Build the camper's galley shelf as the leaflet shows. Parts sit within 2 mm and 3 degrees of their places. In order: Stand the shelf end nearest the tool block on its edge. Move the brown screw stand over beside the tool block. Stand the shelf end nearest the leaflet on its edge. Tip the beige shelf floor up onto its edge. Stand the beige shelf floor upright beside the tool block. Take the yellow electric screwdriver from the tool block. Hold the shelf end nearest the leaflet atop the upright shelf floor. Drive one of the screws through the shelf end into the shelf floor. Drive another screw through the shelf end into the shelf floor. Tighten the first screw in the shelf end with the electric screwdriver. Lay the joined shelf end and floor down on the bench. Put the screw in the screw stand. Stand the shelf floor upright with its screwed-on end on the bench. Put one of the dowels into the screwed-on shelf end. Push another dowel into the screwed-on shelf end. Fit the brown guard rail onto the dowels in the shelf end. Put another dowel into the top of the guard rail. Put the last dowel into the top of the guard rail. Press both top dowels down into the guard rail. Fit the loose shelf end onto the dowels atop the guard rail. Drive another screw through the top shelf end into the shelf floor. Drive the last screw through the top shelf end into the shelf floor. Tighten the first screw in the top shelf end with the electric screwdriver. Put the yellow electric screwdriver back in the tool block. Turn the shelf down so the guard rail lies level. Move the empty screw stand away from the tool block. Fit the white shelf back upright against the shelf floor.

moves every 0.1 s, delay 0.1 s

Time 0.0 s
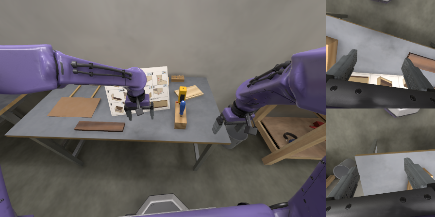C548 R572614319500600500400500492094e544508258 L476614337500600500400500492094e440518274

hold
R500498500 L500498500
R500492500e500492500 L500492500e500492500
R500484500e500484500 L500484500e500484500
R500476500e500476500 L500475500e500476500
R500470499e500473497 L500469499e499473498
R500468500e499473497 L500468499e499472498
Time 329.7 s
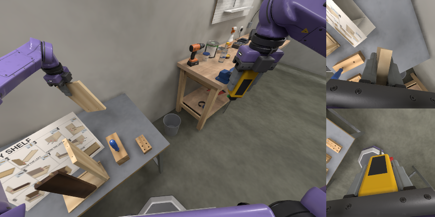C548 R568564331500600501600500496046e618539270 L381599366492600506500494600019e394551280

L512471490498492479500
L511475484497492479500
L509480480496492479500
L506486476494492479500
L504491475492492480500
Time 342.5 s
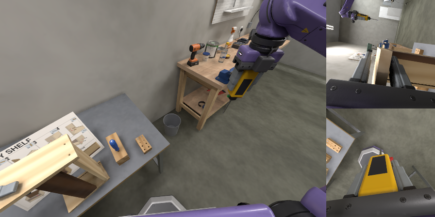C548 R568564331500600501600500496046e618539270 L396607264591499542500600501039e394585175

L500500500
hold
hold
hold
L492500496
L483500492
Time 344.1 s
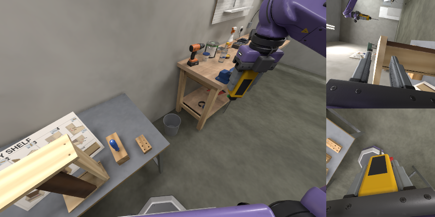C548 R568564331500600501600500496046e618539270 L377607256591499542500600501039e388583180

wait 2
B500500503
B500500512
B500500526
R499499500 L499500499500499500500 B500500541
R497499500 B500500553
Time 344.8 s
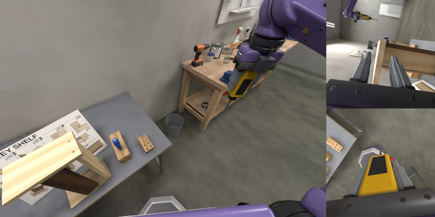C548 R568564331500600501600500496046e619539268 L377607256591500542500600501039e387583182

B500500563
L499500498 B500500570
B500500574
B500500576
B500500576
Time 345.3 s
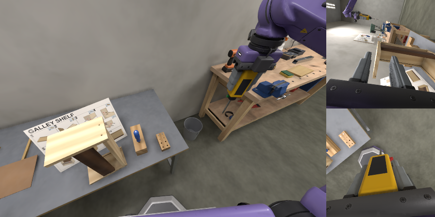C548 R568564331500600500600500496046e620539267 L377607255590499543500600501039e388583183

B500500573
B500500567
B500500559
L501500500 B500500548
B500500535
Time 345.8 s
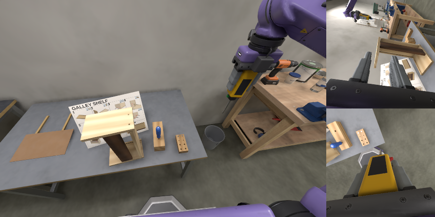C548 R568564331500600500600500496046e619539268 L377608255590499543500600501039e389583182

B500500522
R502499499 L501499501
hold
L501500501
hold
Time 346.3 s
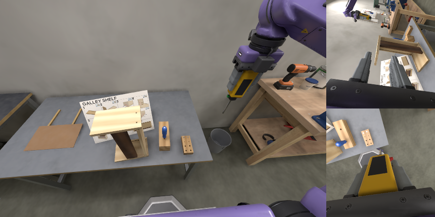C548 R568564331500600501600500496046e618539270 L377607255590499543500600501039e389583179

L500500500
hold
hold
hold
L514498509502504507495
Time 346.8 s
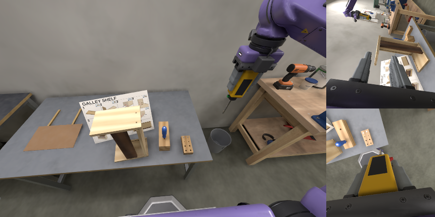C548 R568564331500600501600500496046e618539270 L378607256590499543500600501039e389583180

L527497519503508513490
L537494526504510518500
L539493528504511519496
L539492527504511520500
L538491527504511520496
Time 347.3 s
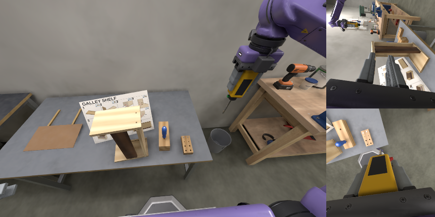C548 R568564331500600501600500496046e618539270 L390606264593517532480598506025e388583180

L536491526504511520500
L535491525504511520496
L533492525504511520500
L532493524504511519496
L530494523504512519500
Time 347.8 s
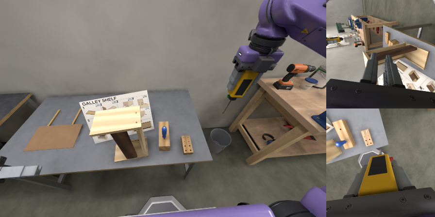C548 R568564331500600501600500496046e618539270 L405602276588543518454587517013e384582185

L529496521504512519496
L528497521504512519500
L528497520504512519500
L528496520504512519500
L528495520504512519492
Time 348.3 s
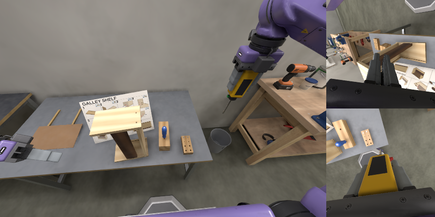C548 R568564331500600501600500496046e618539270 L418600285574567505436570532008e376580198

L529494521504512518500
L529492521504512518500
L530492522505512519500
L531491523505512519500
L532492524505512519500
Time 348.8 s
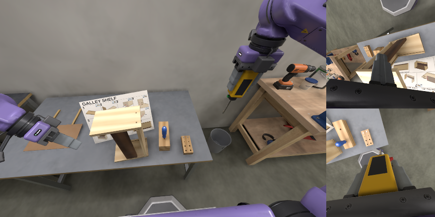C548 R568564331500600501600500496046e618539270 L431597294553585498426547548000e369576219

L531493525505512519500
L531496525505511519500
L530499526505511519500
L529504526504511519500
L527508527504512519500e525485559
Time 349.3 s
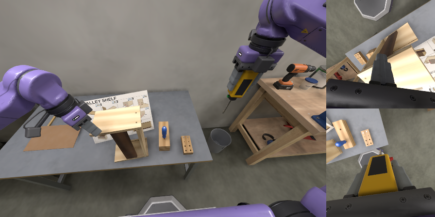C548 R568564331500600501600500496046e618539270 L444595306526597497426522564000e371568249

L525513528504512519500e529486555
L522515526504511518500e530486547
L515512518503508512500
L507506509502504506500
hold
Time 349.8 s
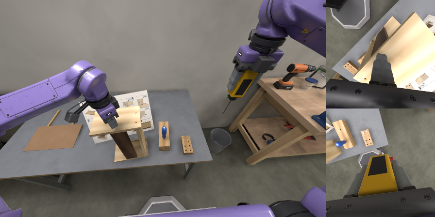C548 R568565331500600500600500496046e618539270 L453601316500600499434501575000e383561271

hold
hold
L499507499
L500513500
L499516499
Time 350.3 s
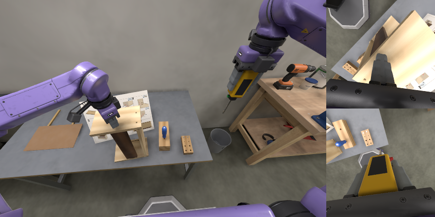C548 R568564331500600501600500496046e618539270 L454602316500600500435500576000e384561272

L499515499
L499513499
L500512499
L500515500
L500518500
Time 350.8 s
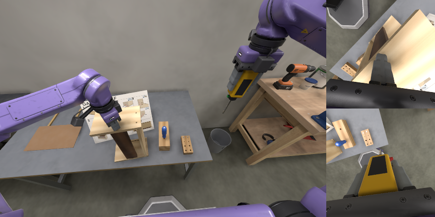C548 R568564331500600501600500496046e618539271 L453606317500600501435500576000e383563273

L499518501
hold
hold
L499506501
L499497501
L499495501
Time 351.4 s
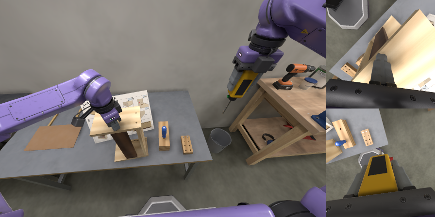C548 R568564331500600501600500496046e618539271 L453606317500600500435500576000e382564273

L497495499
L484496495
L471498492
L472499493
L483501496
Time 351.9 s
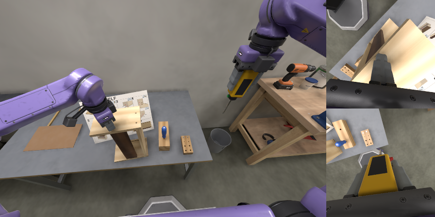C548 R568564331500600501600500495046e618539270 L447605315500600500435500576000e380563268

L494506499
L499511500
L501515500
L501517499
hold
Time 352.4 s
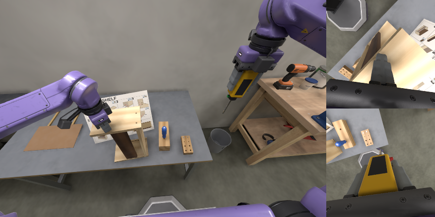C548 R568564331500600501600500496046e618539271 L444606315500600501434500576000e378564265

L500518501
L500518502
L500516502
L500507501
L499501502500500500510
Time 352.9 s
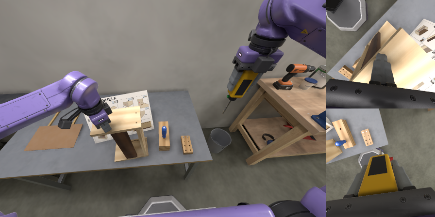C548 R568564331500600501600500496046e618539271 L444606315500600501434499576000e378564265

L499501503500500500505
hold
hold
hold
hold
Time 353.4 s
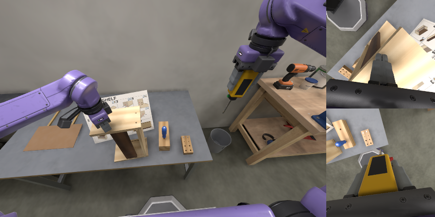C548 R568564331500600501600500495046e618539270 L444606315500600501434500576000e378564265

L500494500
L500486500
L500478499
L496476499
L478482497
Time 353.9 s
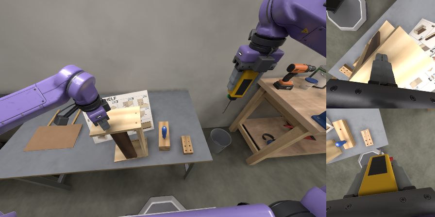C548 R568564331500600501600500496046e618539270 L444601315500600501434500576000e379563264

L456491496
L439498495
R498499499 L432500494
L431500494
L436500494
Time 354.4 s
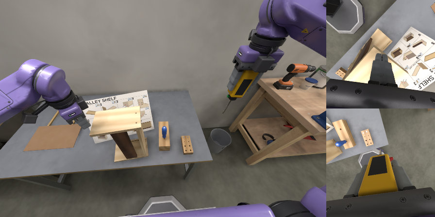C548 R568564331500600501600500496046e619539270 L424598314501600501434500576000e373564252

L456500496
hold
L493501499
hold
hold
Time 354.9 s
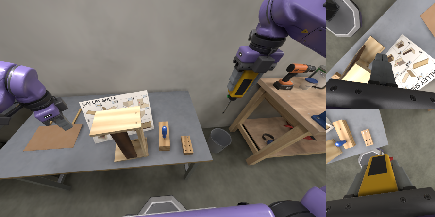C548 R568564331500600501600500496046e618539270 L410598312500600501435500576000e370567242

R493515503500508500500
R486531506500516500500
R482545509500522500500 L500500500
R481548511500523500500
R481548511500524500500
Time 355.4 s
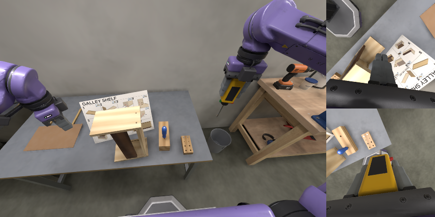C548 R564575333501600500597499478046e618541272 L409598312500600501434499576000e370567242

R481548510501524500500
R480547509501524500500e495509516
R480548509501524501500e494509517
R480548509500524501500e492508518
R481548510500524501500
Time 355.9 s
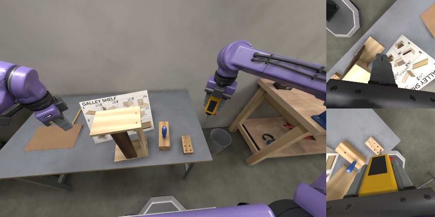C548 R555596338501600500584500445046e616544279 L410598312500600501434499576000e370568242

R481548510500524500500
R481548510501524500500
R480548509501524500500
R480548509501524500500
R480547509500524500500e480510523
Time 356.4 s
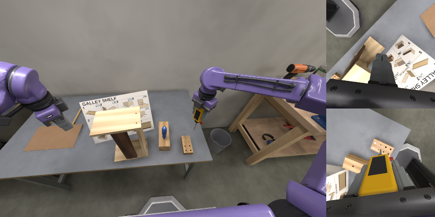C548 R547618342501600500559500419046e610546287 L410599312500600501434499576000e370568242

R481547510500524500500
R481548510500524501500
R482545510501523501500
R487532506501517500500
R493515503501509500500
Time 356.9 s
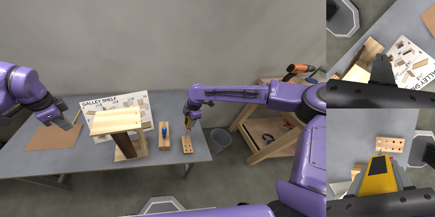C548 R539638346501600500528500404046e600551297 L410599312500600501434499576000e370567242

hold
hold
hold
R500507499
R500514500
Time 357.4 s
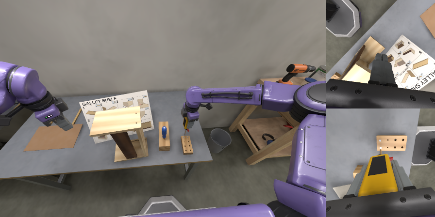C548 R538641347501600500523500403046e598551299 L409598312500600501434499576000e370568242

R500517499
R500514499
R500510499e501508502
R500508499
R500505500
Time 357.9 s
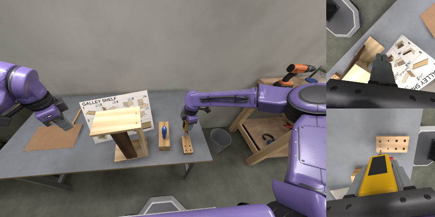C548 R538647346501600500523500403046e597554300 L410598312500600501434500576000e370567242

hold
hold
hold
hold
R500502500
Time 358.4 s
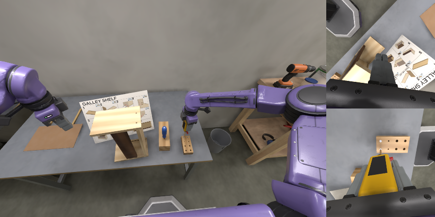C548 R538648347501600500523500403046e597555301 L410598312500600501434500576000e370567242

hold
hold
R500501499
hold
R501501499
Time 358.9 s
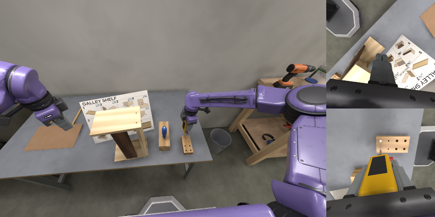C548 R538648347501600501523500403046e597555301 L410598312500600501434499576000e370567242

R501501500
hold
hold
hold
hold
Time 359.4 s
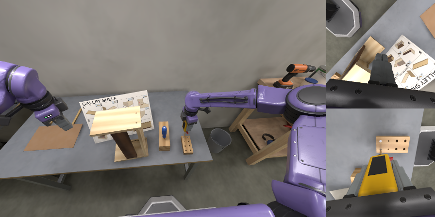C548 R538648347501600500523500403046e597555301 L410598312500600501434499576000e370567242

hold
hold
hold
hold
hold
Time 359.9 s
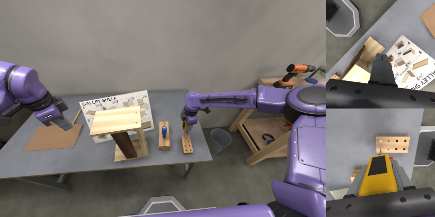C548 R538648347501600501523500403046e597555301 L410598312500600501434499576000e370567242

hold
hold
hold
hold
hold
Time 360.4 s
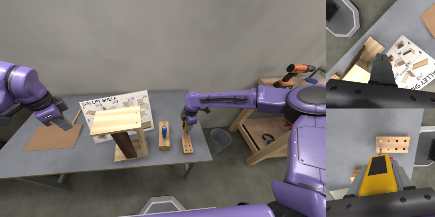C548 R538648347501600501523500403046e597555301 L410598312500600501434499576000e370567242

hold
hold
hold
hold
hold
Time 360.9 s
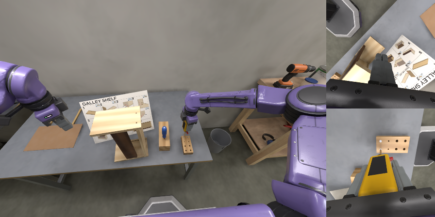C548 R538648347501600501523500403046e597555301 L410598312500600501434499576000e370567242

hold
hold
hold
hold
hold
